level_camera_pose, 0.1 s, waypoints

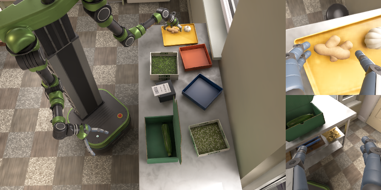R -322 1472 526, 72 58 -39, -48 0 -88, 126, tips 0 -75 146, 12 74 147, -12 74 147. L 163 1599 1507, 9 95 29, 96 0 -29, 107, tips 0 62 145, 12 -62 147, -12 -62 147. Base. Camera 1634, -4 87 49, 100 5 0
R419868382572558461452500412126t500500500i500500500m500500500 L541900627509595529596500471107t500500500i500500500m500500500 B500500500

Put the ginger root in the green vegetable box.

R419868382571558461451500413126 L541902628509595529596500471107 B500501500
